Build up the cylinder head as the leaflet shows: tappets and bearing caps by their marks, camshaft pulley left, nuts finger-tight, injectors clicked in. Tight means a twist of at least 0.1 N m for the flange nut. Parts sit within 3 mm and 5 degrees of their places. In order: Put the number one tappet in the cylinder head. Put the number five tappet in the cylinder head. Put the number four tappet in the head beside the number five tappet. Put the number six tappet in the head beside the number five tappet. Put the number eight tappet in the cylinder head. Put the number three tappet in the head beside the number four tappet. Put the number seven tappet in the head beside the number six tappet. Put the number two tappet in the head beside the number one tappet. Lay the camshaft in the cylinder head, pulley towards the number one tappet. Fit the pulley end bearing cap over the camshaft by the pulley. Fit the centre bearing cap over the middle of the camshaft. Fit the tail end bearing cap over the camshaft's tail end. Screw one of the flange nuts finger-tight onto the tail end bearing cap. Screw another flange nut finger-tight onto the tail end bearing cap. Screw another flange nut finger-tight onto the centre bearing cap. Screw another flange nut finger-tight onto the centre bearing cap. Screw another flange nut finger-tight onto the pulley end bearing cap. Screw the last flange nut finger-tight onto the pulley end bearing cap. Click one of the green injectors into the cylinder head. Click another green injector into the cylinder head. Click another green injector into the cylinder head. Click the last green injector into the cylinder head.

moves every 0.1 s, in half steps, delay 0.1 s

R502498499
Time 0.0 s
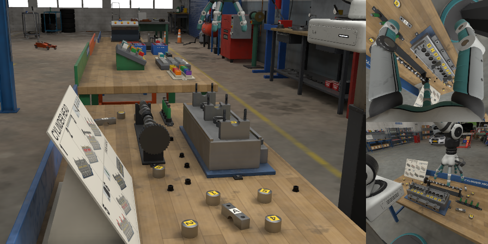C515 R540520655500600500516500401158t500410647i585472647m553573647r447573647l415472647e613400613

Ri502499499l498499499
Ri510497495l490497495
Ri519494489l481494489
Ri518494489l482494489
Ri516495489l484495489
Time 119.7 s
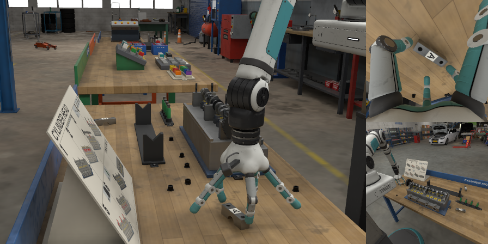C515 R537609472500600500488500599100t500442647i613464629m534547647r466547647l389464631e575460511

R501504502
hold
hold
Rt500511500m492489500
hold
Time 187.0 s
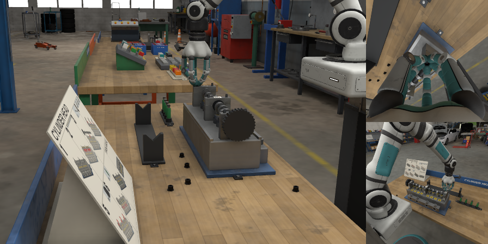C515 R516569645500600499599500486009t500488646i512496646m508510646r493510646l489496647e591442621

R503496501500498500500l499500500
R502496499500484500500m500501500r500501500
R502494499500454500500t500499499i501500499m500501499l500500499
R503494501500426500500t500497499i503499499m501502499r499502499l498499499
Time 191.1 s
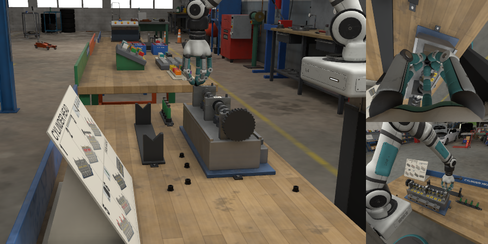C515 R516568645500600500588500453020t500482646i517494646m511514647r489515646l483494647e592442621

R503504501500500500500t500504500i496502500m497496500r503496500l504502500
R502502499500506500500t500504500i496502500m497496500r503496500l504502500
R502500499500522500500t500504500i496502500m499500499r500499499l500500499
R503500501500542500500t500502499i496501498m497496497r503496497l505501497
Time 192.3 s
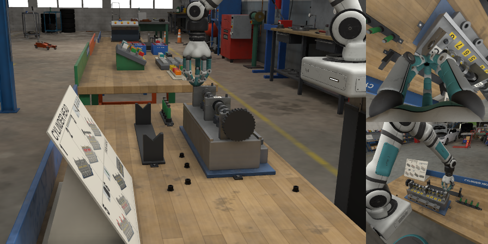C515 R516569645500600500489500401008t500488645i511496645m508508646r494511646l487496646e591442621

R501496502500608500500
R501496502500608500500
R501496502500608500500r506483489
R503496501500608500500
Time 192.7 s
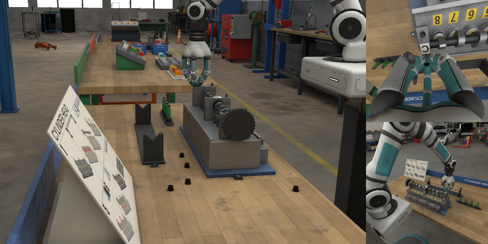C515 R516569645500600500415500447008t500488645i511496645m508508646r494511646l488496646e591442621

R503496501500608500500m487488490l518505489
R503496501500608500500
R503496501500608500500
R503498501500610500500
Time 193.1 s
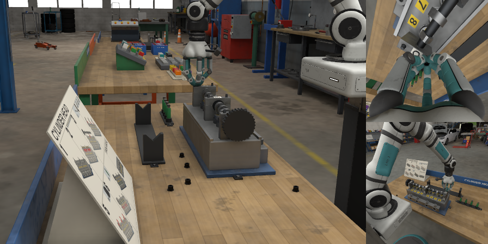C515 R516569645500600500401500515008t500488645i511496645m507509646r494510646l488496646e591442621

R503498501500610500500
R503496501500608500500
R503496501500608500500
R503498501500608500500
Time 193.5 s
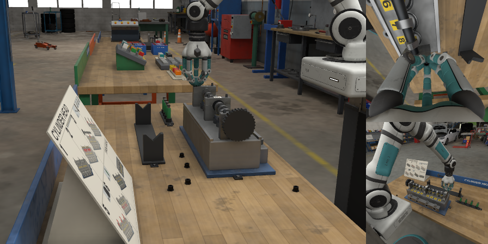C515 R516569645500600500451500587008t500488645i511496645m507509646r494510646l487496646e591442621

R504498501500608500500m487489490r506483490
R504496501500608500500
R504496501500608500500
R504498501501608502500
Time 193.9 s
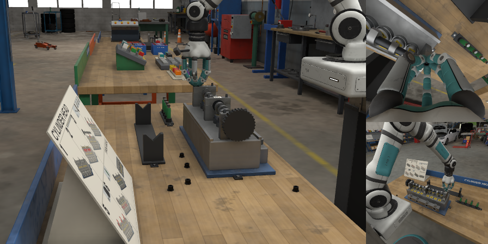C515 R516569645500600500528500596008t500488645i511496645m507509646r493510646l487496646e591442621

R504498499501608502500
R502496499500610500500
R502498499498610501500
R502498499500608500500
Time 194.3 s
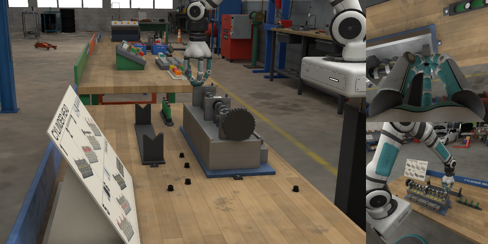C515 R516569645500600500589500546008t500487646i511496645m506509646r493510646l487495646e591442621

R502496499500588500500i486506491m489489490r506482489
R502498499500546500500
hold
hold
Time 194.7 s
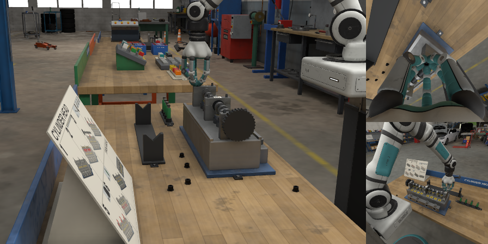C515 R516569645500600500599500489008t500487646i511497645m506509646r493510646l487495646e591442621

hold
Ri486504491l518507488
R502496499500502500500t500506496i492502495m494494495r504490494l511504494
R502496499500504500500t500501500i499500500m499499500r500499500l501500500
Rt500499500i501500500m500501500r500501500l500499500
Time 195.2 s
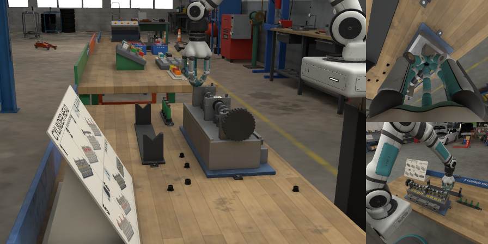C515 R516569645500600500599500487008t500487646i511497645m506509646r492510646l487495647e591442621

R502496499501494502500m500501500r499500500l499500500
R502496499501476502500t500499499i501500499r499500499
R502494499500446500500m500501499r499500499l499500499
R502494499500420500500t500498499i502499499m501502499r498502499l498499499
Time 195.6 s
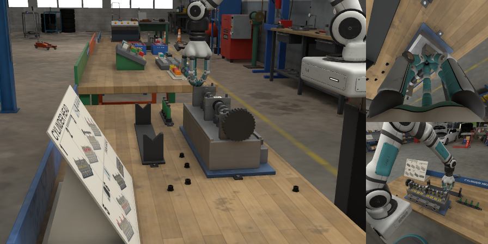C515 R516569645500600500600500494012t500485646i513496646m507511647r491511647l485495647e591442621

R502496499500404500500t500498500m502502499
R503496501500398500500
R501496502500396500500t500500501m501500500
R503498501500394500500i501500501m501501501r499501501
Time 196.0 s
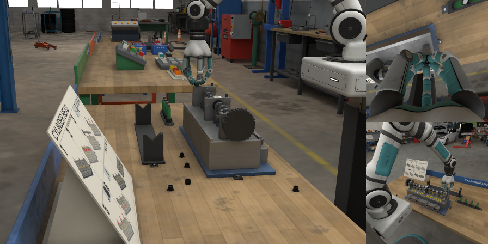C515 R516568645500600500588500548016t500483645i515496645m508513646r490513646l484494646e592442621

R502500499500394500500t500500501i502499502r500501501
R502498499500396500500t500499500i502499501m501501500l499500500
R503498501500396500500m501501500r500501500
R503498501500394500500t500499500
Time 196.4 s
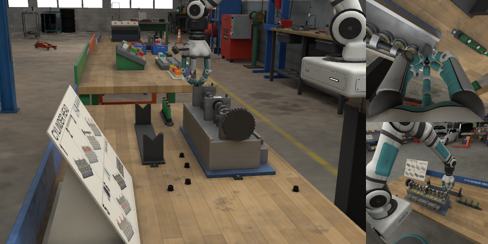C515 R516568645500600500519500598019t500483646i516495646m510514646r489514647l483494646e592442621

R503498501500394500500
R502498499498396501500
R502498499498396501500
R503500501500394500500
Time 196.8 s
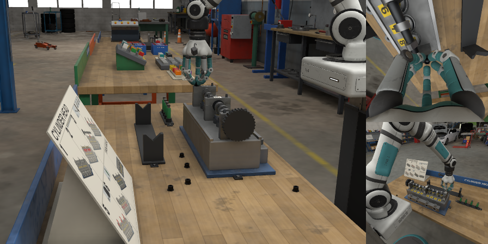C515 R516568645500600500444500583020t500482646i517494646m510514646r489515647l483494646e592442621

R503498501500394500500
R502498499500394500500
R500498500501396502500
R502500499501396502500
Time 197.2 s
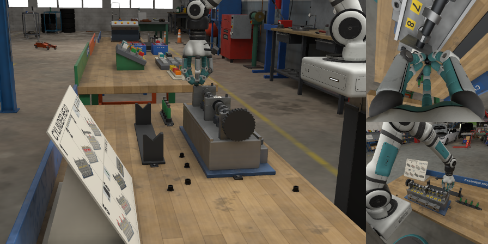C515 R516568645500600500402500519020t500482646i517494646m510514646r489515647l483494646e592442621

R503498501500394500500
R503498501500394500500
R500498500500396500500
R502498499500396500500
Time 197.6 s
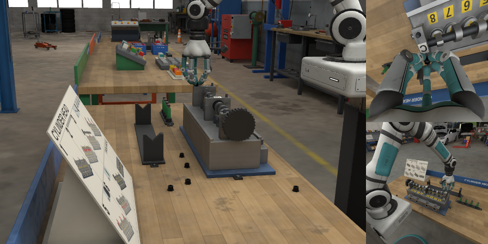C515 R516568645500600500412500453020t500482646i517494646m510514646r489515647l483494646e592442621

R502498499500394500500
R503498501500394500500
R503498501501396502500
R503500501501396502500
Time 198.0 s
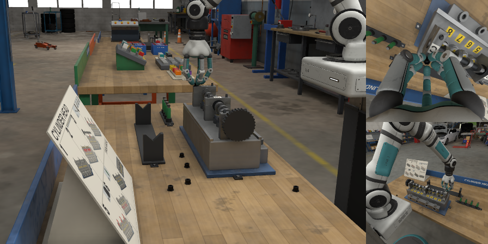C515 R516568645500600500480500402020t500482646i517494646m510514646r489515647l483494646e592442621

R502498499500394500500
R502498499500394500500
R502498499500396500500
R503498501500398500500
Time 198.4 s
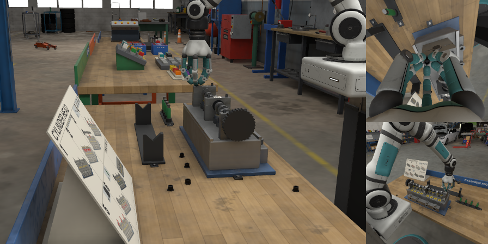C515 R516568645500600500546500411020t500482646i517494646m510514646r489515647l483494646e592442621

R503498501500430500500
R503500501501470502500
hold
R502498499
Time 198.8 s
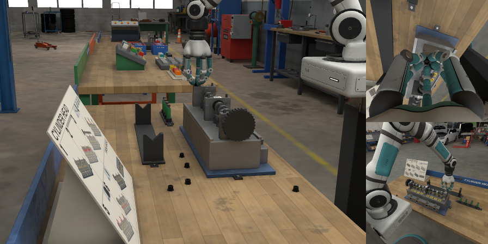C515 R516568645500600500589500453020t500482646i517494646m510514646r489515647l483494646e592442621

hold
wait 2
R502496499
hold
hold
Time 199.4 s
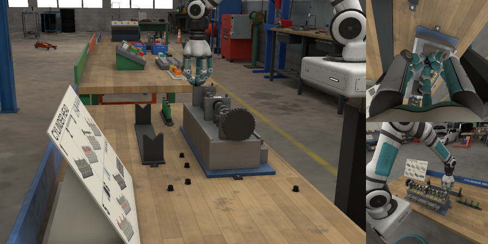C515 R516568645500600500589500453020t500482646i517494646m510514646r489515647l483494646e592442621

hold
R503502501500498500500t500502500i498501500m499498500r502498500l502501500
R503504501t500505500i496501500m498496500r503496500l504502500
R503504501m497496500
R502502499500506500500t500505500i496501500m497496500r503496500l504502500
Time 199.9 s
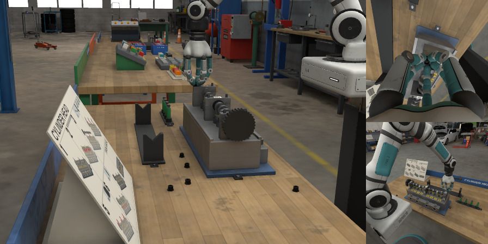C515 R516569645500600500589500454015t500485646i515495646m509512647r491513647l485495646e592442621

R502500499500522500500i496501500m497496500r503496500l504502500
R502498499500542500500t500499500i498501500m500500499r500500499l505501500
R503500501500570500500t500503498i497501498m497496497r503496497l503501498
R503500501500594500500t500509495i490504494m492491493r507490493l509502494
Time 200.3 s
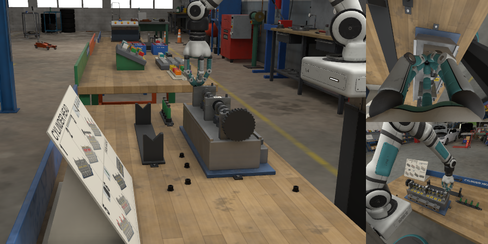C515 R516569645500600500576500435012t500486647i513495647m509511647r492511647l487496648e591442621

R503500501498606501500t500513493i484506490m488486490r510485490l515504490
R502498499498608501500t500514492i483507488m488485488r511484488l517504488
R502498499500608500500r511485489l517504489
R502498499500608500500i484507489r511486489
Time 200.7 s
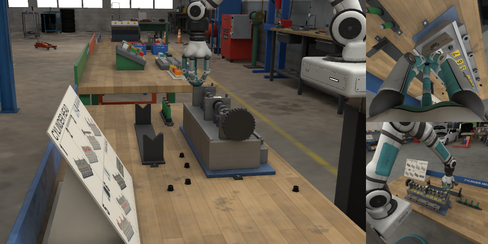C515 R516569645500600500509500400009t500488646i511495646m507510646r492509646l489496646e591442621

R502498499500610500500m489485489l516505490
R503498501500610500500
R503498501500608500500
R502498499500608500500
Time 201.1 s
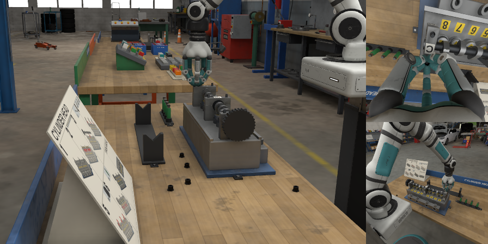C515 R516569645500600500434500425009t500488646i511495646m507510646r492509646l489496646e591442621

R502498499500608500500
R503498501498608501500
R503498501498608501500m490484489r512487490l516504490
R502498499500608500500
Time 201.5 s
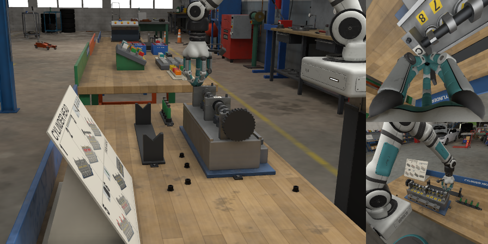C515 R516569645500600500400500495009t500488646i511495646m507510646r493509646l489497646e591442621

R502498499500608500500
R502498499500610500500
R503498501500610500500
R503498501500608500500i484508489m489484488
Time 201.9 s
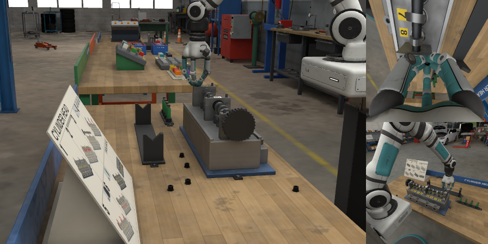C515 R516569645500600500427500569009t500488646i511495646m508510647r493510646l489497646e591442621

R503498501498608501500
R502498499498608501500
R502498499500608500500
R502498499500608500500
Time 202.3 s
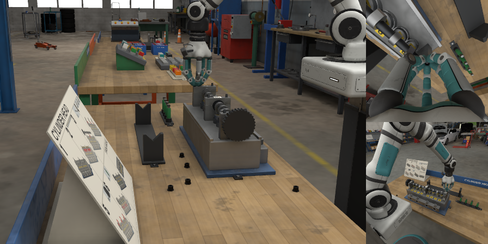C515 R516569645500600500499500600009t500488646i511495646m508510647r493510646l489497646e591442621

R503498501500610500500
R503498501500610500500
R503498501500608500500i484509489m488484488l515503490
R503498501500608500500
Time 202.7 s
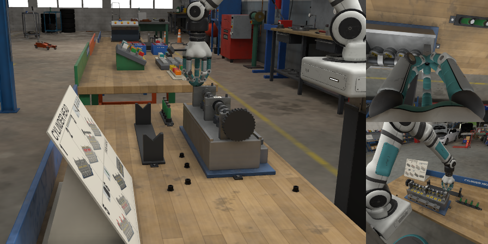C515 R516569645500600500571500570009t500488646i512495646m508510646r493510646l489496646e591442621

R503498501500608500500
R503498501500608500500
R503498501500588500500
R502498499500546500500
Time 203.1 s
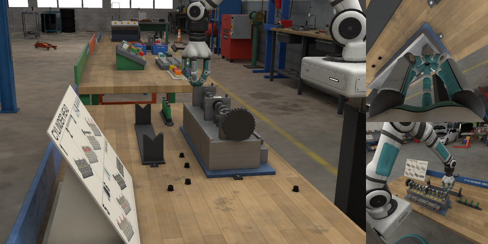C515 R516569645500600500600500499009t500488646i512496646m508510646r493510646l489496646e591442621

R502498499500514500500
Rt500509495i489507492m492488492r509491493l510502494
Ri489507493
Rt500505497i494504496m495493496r505495496l506501497
R503498501500504500500t500501500i499500500m499499500r501499500l501500500
Rt500499500i500499500m500501500r499500500l500500499
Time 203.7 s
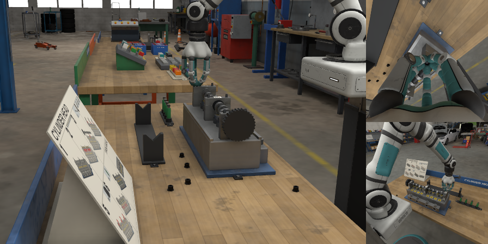C515 R516569645500600500599500487009t500488646i512496646m508510647r493510647l488496646e591442621

R503498501500494500500l500500499
R502496499501474502500t500500499i501500499m500501499r500501499l500500499
R502494499501446502500t500499499m501501499r500501499l499500499
R503494501500420500500t500497499i504500499m503503499r498503499l497499499
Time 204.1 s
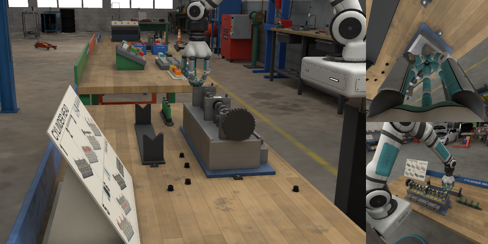C515 R516569645500600500600500493013t500486647i513495646m509512647r491511647l487495646e591442621

R503494501500404500500t500496500r498503500l496499500
R503496501500396500500t500498500i502499500m502502500l497499500
R502498499500392500500i501500501l499500501
R500498500500392500500t500499500
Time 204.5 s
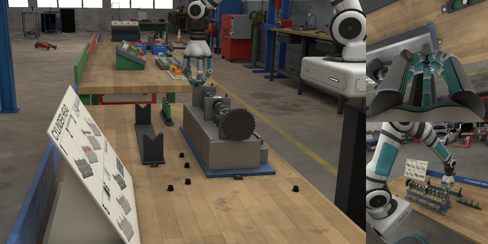C515 R516568645500600500582500557019t500483646i516494645m511514646r489514646l484494645e592442621

R500498500500392500500r500501500l500500501
R503498501500392500500
R503498501500392500500l499500500
R503498501500392500500i501500500l499500500
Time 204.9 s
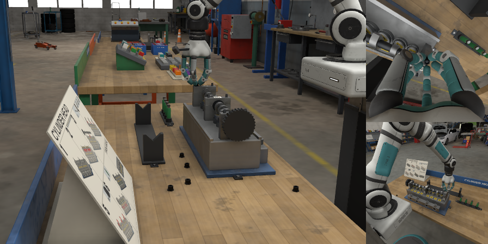C515 R516568645500600500516500599021t500482646i517495646m511514646r489514646l483494646e592442621

R502498499500392500500
R502498499500392500500
R502498499500392500500
R503500501500392500500
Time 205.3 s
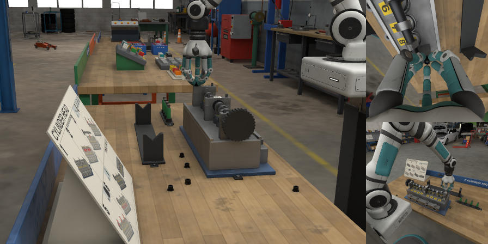C515 R516568645500600500440500580021t500482646i517494646m511514646r489515646l483494646e592442621

R503500501500392500500
R503498501500392500500
R502498499500392500500
R500498500500392500500
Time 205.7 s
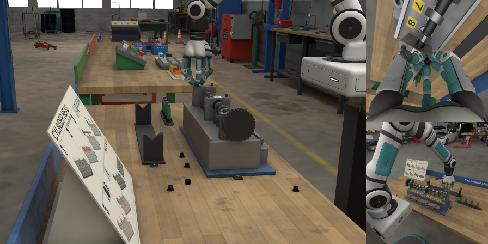C515 R516569645500600500401500513021t500482646i518494646m511514646r489515646l483494646e592442621

R500498500500392500500
R503498501500392500500
R504498501500392500500
R502498499500392500500
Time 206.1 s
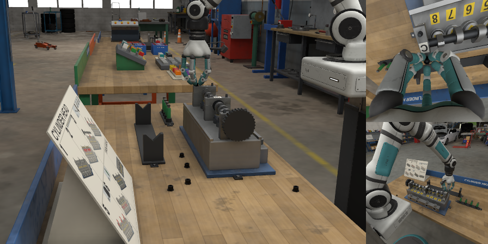C515 R516568645500600500422500438021t500482646i518494646m511514646r489515646l483494646e592442621

R502498499501392502500
R502500499501392502500
R503498501500392500500
R503498501500392500500
